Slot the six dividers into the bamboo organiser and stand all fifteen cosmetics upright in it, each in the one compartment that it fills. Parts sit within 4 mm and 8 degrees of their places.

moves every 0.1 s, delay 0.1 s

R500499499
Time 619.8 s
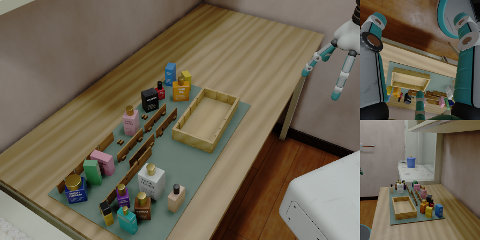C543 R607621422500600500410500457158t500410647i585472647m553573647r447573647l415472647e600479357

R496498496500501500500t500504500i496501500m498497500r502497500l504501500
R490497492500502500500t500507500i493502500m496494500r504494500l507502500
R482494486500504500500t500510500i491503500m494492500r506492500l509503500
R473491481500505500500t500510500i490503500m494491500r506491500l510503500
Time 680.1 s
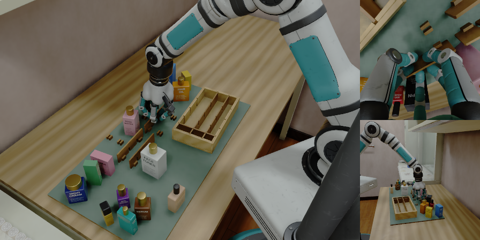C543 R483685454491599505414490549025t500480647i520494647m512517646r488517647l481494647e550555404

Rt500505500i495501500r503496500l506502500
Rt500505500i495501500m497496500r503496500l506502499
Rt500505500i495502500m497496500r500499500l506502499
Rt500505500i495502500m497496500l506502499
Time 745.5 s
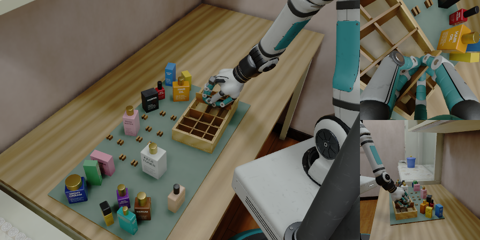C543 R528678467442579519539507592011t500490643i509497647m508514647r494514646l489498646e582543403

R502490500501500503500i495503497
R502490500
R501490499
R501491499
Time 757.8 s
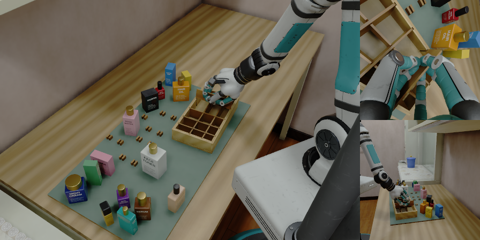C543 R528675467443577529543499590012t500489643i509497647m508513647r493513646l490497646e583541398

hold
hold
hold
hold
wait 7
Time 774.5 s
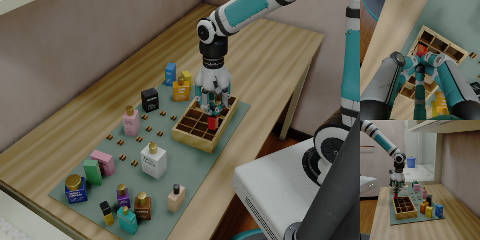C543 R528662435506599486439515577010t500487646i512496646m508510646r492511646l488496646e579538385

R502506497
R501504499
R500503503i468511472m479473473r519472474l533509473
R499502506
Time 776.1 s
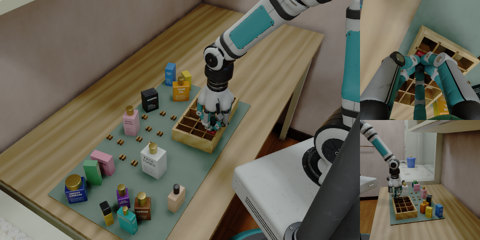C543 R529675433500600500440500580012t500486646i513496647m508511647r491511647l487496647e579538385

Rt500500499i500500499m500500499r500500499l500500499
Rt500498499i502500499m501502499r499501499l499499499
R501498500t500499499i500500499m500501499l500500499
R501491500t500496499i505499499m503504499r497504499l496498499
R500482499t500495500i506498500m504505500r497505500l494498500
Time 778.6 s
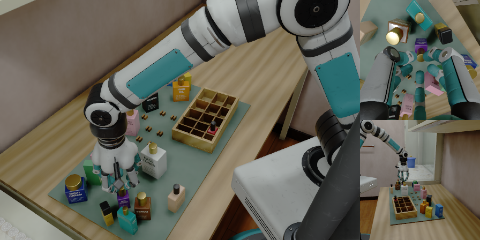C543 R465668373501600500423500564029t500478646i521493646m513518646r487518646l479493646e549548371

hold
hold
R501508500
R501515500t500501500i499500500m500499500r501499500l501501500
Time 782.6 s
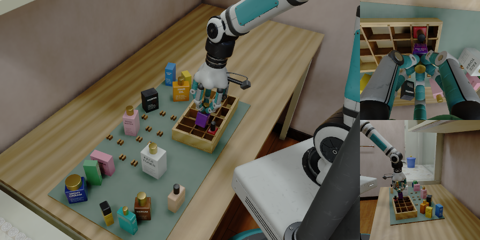C543 R522661438487599493402486483013t500485646i515495646m509512646r492511645l487495646e584537382

hold
hold
R500502499500499500500
R498505498500497499500
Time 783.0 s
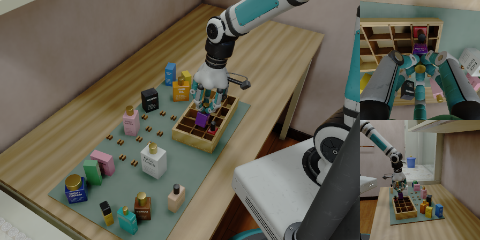C543 R522661438488599494402487483013t500485646i515495646m509512646r492511645l487495646e584537382

R499505499
R501504500
R505502501
R507501501
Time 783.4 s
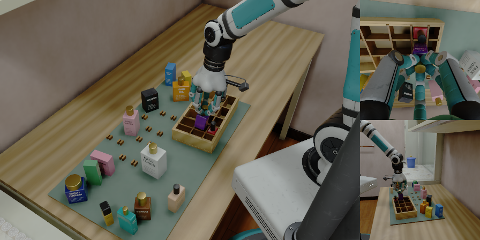C543 R522664438489599494403488480013t500485646i515495646m509512646r492511645l487495646e582538383

R505502501
R502504500500500499500
R497508498501500496500
R494511497503500494500
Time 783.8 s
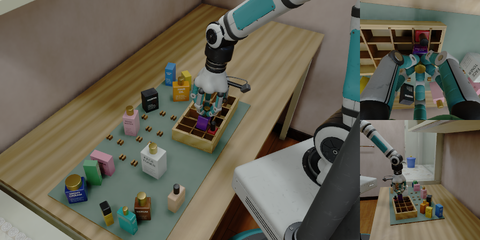C543 R523666438490599494403489480013t500485646i515495646m509512646r492511645l487495646e582538384

R493514497503500493500m482472474r517474477
R495514497503500493500
R498512498502500495500
R500509499t500519488i474507481m486478482r514480484l526508481
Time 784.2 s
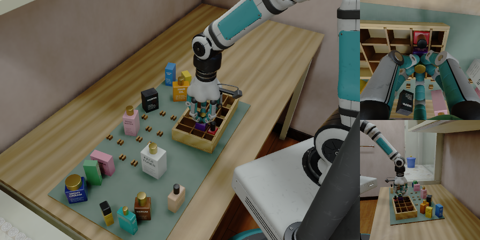C543 R520672437500600498402500480013t500485646i515495646m509511646r492511645l487495646e576540388

R501505500501500499500t500507497i490503495m495492495r505493496l510503495
R501502500t500499500i500500501m500501500r500501500l499500500
Ri501500500
Rt500499499m500500499r500500499
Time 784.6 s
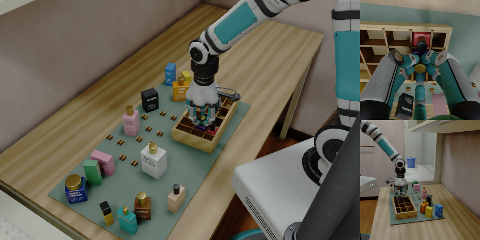C543 R520674437502600499402502480016t500483647i516495647m510513647r491513646l485495647e573540389

Ri500500499m500500499r500500499l500500499
Rt500499499i501499499m501501499r499501499l499499499
R501498499l499500499
R501491499t500495500i504498499m503504500r497504500l495498499
R501483500t500492501i508498500m505507501r495507501l491497500
R500475502t500489501i511497501m506509501r493509501l488496501
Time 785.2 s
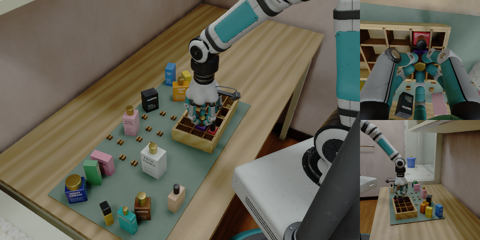C543 R520672437502600499402502480023t500479646i519493646m512516646r489515645l482494645e574540388

R499471506500501500500t500488501i512497501m507510501r492510501l488496501
R495472517500503500500t500488500i511496501m507510500r492510501l488497501
R490477530500506500500t500492500l492498500
R486483543500508500500t500496500i505498500
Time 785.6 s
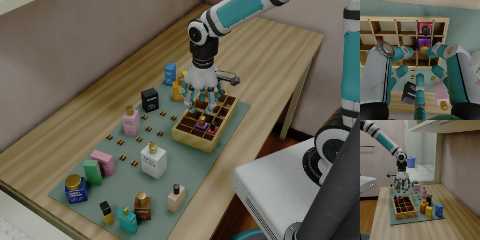C543 R518661442502600499402501483051t500465647i532490647m519526647r481526647l468490647e578539385

R483487551500509501500
R482491555500510501500r499501500
R481494555501510500500
R481498555501510500500
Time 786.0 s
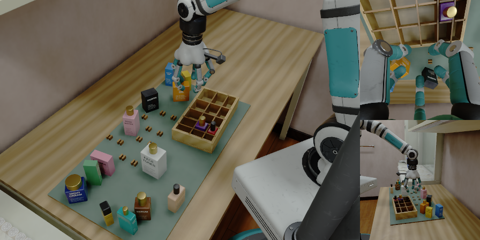C543 R510656464501600498400501496057t500463647i535488647m522529646r478529647l465489646e570543396

R481501555501510501500
R482504555501510501500
R482506554501510501500
R482510553501510501500
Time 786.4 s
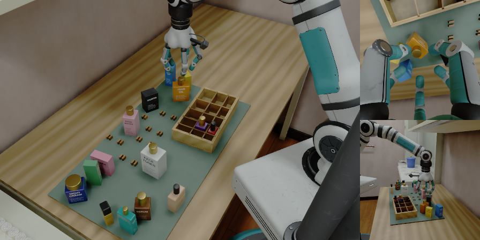C543 R502657488501600499401501511058t500463647i535488647m522529646r478530647l465489646e561554412

R483513551501510501500
R486517543501508500500
R489520533502506500500
R493518519502503501500
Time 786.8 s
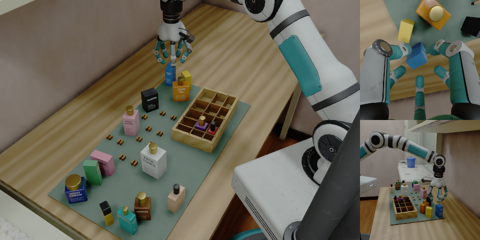C543 R495664508501600499403501524058t500463647i535488647m522529646r478530647l465489646e552571428

R497514508501502501500
R500507502
hold
hold
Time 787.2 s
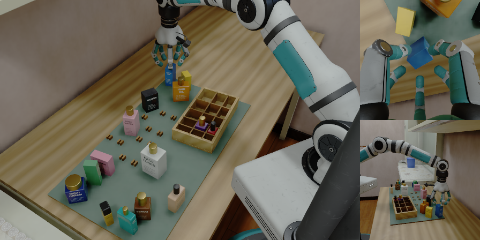C543 R493669512500600500404500527058t500463647i535488647m522529646r478530647l465489646e550579432

R501505499
R502512498t500502500i498501500m499499500r502498500l501500500
R502515498t500505500i495502500m497497500r504495500l504501500
R501512499t500505500
R501507499t500505500i495502500m497496500r504495500l504501500
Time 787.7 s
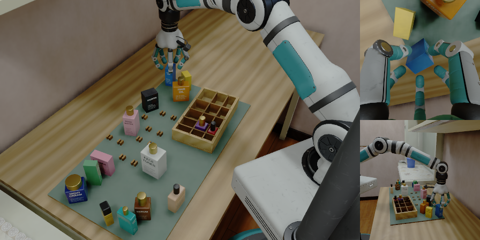C543 R493672512500600500404500527056t500464647i534489647m521529646r479529647l466489646e550579433

Rt500505500i495502500m498496500r504495500l504501500
Rt500505500i495502500m498496500r504495500l504501500
Rt500505500i498501500m497496500r504495499l499500500
Rt500505500i500500499m497496500r504495499l499500500
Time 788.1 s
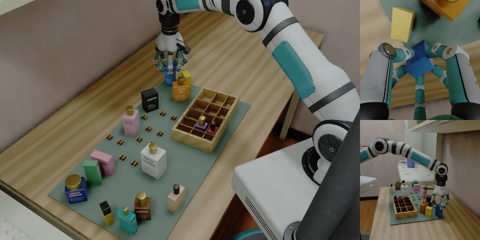C543 R493675512500600500404500527043t500470647i529491647m518525646r483523647l470490647e549580433

Rt500505500m497496500r500499499
Rt500505500m497496500
Rt500501500m497496500r499501500
Rt500505497i492502497m495493496r505493497l508503497
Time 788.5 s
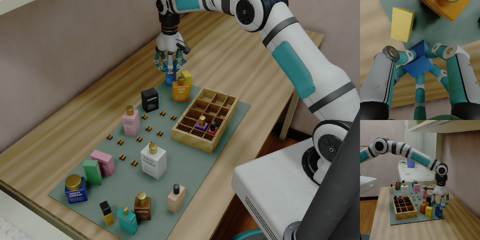C543 R493675512500600500404500527034t500476647i529491646m515521647r486520646l468490647e549580433

Rt500515492i479506490m488482488r514481489l522507490
Rt500524485i468510481m482474478r520472479l533510481
Rt500526484i467511479m482473478r519472477l534510479
Rm487475482r513473480
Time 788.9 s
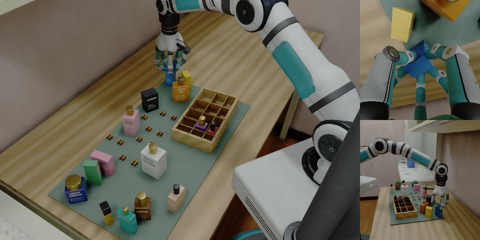C543 R493675512500600500404500527025t500477646i527491645m509517644r492517645l471491646e549580433

Ri467510479m491475484r510474482
R501497500m492475484r509473482l533509480
R501491500r508473481
R501483500m493474484l533508480
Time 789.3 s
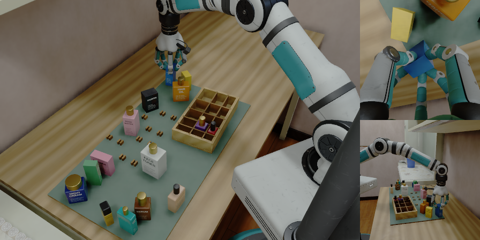C543 R493675512500600500404500527023t500478646i527492645m507517643r493517644l472492646e549580433

R501473499m494474484r507472482
R502465497500501500500
R504461488501507501500i467511478m496474484r506472482l534509479
R506462478501515501500
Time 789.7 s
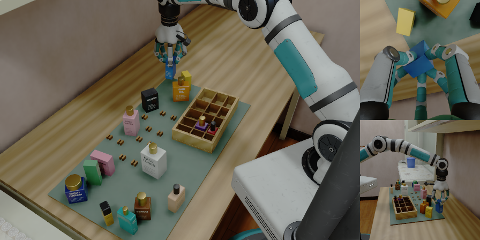C543 R493667512500600500404500527023t500477646i527492645m507517643r493517644l472491646e551576431

R509466466501523501500m497473485r505472482
R511472459501529501500
R512478454501533501500i466511477m498473485r504471482
R512483452500535501500
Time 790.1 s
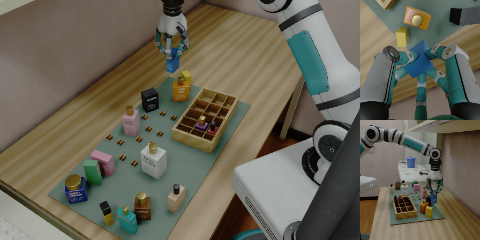C543 R496651499499600502417498556023t500477646i527492645m508517643r493517644l472491646e557560419

R513488451500535502500m500473485r503471482
R513491451501535502500
R513494450501535502500t500526484m501473486r502471483l534510478
R512497450500535503500
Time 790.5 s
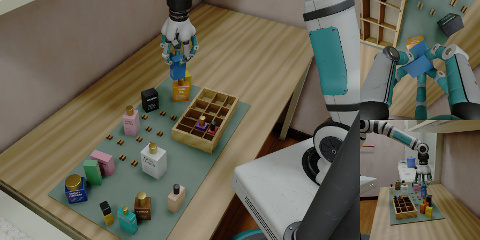C543 R501646478498600505455494589023t500477646i527492645m508517643r493516644l472491646e565547403

R512501451500535503500i466512476m502473486r500471483
R513505451500535503500
R512512452500534503500t500526483m503472486r499470483
R512518455500532503500
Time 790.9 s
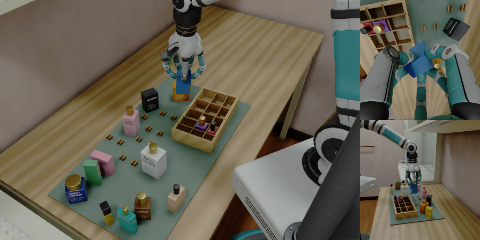C543 R506646457497600508506492600023t500477646i526492645m508517644r492516644l472491646e575540389

R509523465499525503500m505472487r498470484
R507525476499517502500
R504522488499509501500
R502516496500504501500
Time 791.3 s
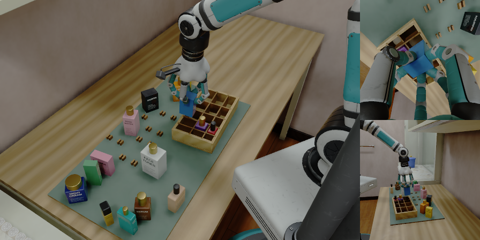C543 R509656442496600509542493591024t500477646i526492645m509516644r492516644l472491646e578538383

R501508499
Ri465512476m504473487r497470484l535509477
hold
hold
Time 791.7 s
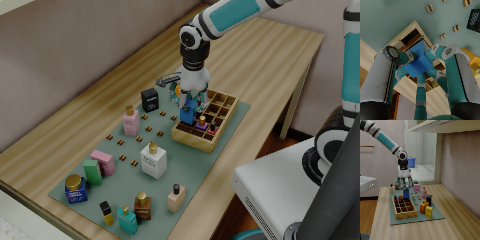C543 R510661441496599509545494589024t500477646i526492645m508516644r492516644l472491646e577538384

R501502502500499499500
R500505503501498499500
R500506503
R501504500
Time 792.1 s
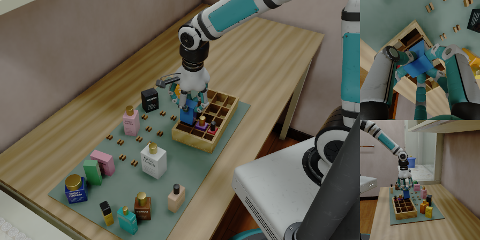C543 R509662441497599510544493590024t500477646i526492645m508516644r492516644l472491646e576539385

R503503496
R504502493
R503502495
R501504499499500499500
